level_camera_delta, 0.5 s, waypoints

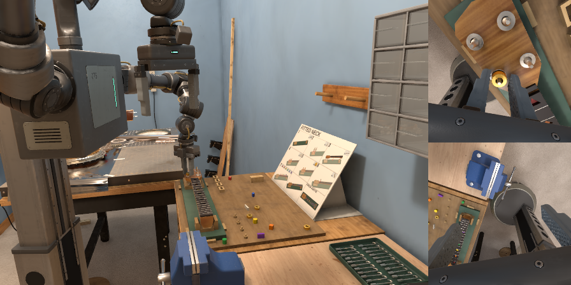R -92 74 646, 0 100 0, -73 0 -68, 110. L -131 437 1287, 0 100 0, 82 0 -58, 26. Base. Camera 1417, -1 23 97, 100 4 0

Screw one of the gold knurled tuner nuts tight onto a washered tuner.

R500500500 L500501500500371500500 B500500500
